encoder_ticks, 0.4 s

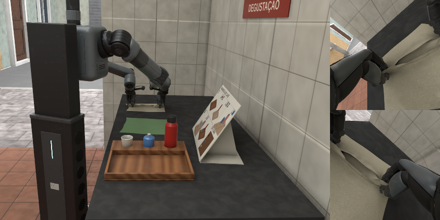R joints 41 35 -48 61 53 -36 5, 708 -228 15, 3 2 -100, 93 37 3, 6, tips 17 30 122, 24 50 122, 6 56 123, -13 54 121. L joints 69 6 -82 42 -144 63 -89, 640 -50 15, 4 2 -100, -92 -38 -5, 1, tips 18 -40 121, 24 -56 123, 6 -58 124, -13 -56 121. Torso joints 730. Base. Camera -1189 -814 577, 92 26 -29, 29 -96 4
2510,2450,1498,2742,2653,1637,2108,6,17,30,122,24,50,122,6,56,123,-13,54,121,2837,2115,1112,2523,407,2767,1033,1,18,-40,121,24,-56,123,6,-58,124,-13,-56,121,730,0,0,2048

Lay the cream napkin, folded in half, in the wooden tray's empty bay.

2504,2455,1501,2752,2648,1641,2111,0,18,41,119,24,44,121,6,49,122,-13,48,121,2839,2117,1111,2533,408,2774,1036,0,19,-46,119,23,-48,122,6,-52,123,-13,-51,120,729,0,0,2048
